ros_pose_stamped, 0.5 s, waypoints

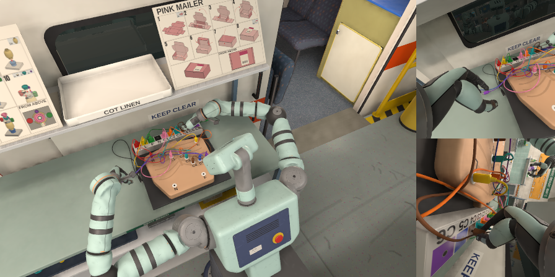R 690 31 76, 67 33 -67, -43 90 2, 1, tips 13 29 103, 13 48 105, 5 38 52. L 427 364 200, 9 -42 -91, -98 -20 0, 16, tips 13 -19 104, 13 -59 105, 5 -36 62. Base. Camera -220 322 1096, 58 -27 -76, -44 -90 -2
right_pose: {position: {x: 0.6899, y: 0.0310, z: 0.0762}, orientation: {x: -0.197, y: 0.892, z: 0.098, w: 0.395}}
right_gripper: {position: 0.0007}
right_thumb: {thumb_x: 0.0128, thumb_y: 0.0293, thumb_z: 0.1033}
right_index: {index_x: 0.0134, index_y: 0.0476, index_z: 0.1053}
right_middle: {middle_x: 0.0052, middle_y: 0.0375, middle_z: 0.0525}
left_pose: {position: {x: 0.4266, y: 0.3641, z: 0.2003}, orientation: {x: 0.757, y: -0.616, z: 0.169, w: 0.137}}
left_gripper: {position: 0.0163}
left_thumb: {thumb_x: 0.0127, thumb_y: -0.0189, thumb_z: 0.1041}
left_index: {index_x: 0.0125, index_y: -0.0592, index_z: 0.1050}
left_middle: {middle_x: 0.0053, middle_y: -0.0365, middle_z: 0.0620}
base: {forward: 0.0000, left: 0.0000, turn_left: 0.000}

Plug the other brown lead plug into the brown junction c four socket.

right_pose: {position: {x: 0.6922, y: 0.0288, z: 0.0689}, orientation: {x: -0.197, y: 0.893, z: 0.096, w: 0.393}}
right_gripper: {position: 0.0004}
right_thumb: {thumb_x: 0.0191, thumb_y: 0.0642, thumb_z: 0.0822}
right_index: {index_x: 0.0225, index_y: 0.0116, index_z: 0.0797}
right_middle: {middle_x: 0.0052, middle_y: 0.0370, middle_z: 0.0531}
left_pose: {position: {x: 0.4277, y: 0.3639, z: 0.2001}, orientation: {x: 0.757, y: -0.616, z: 0.168, w: 0.137}}
left_thumb: {thumb_x: 0.0126, thumb_y: -0.0190, thumb_z: 0.1041}
left_index: {index_x: 0.0124, index_y: -0.0587, index_z: 0.1050}
left_middle: {middle_x: 0.0053, middle_y: -0.0366, middle_z: 0.0620}
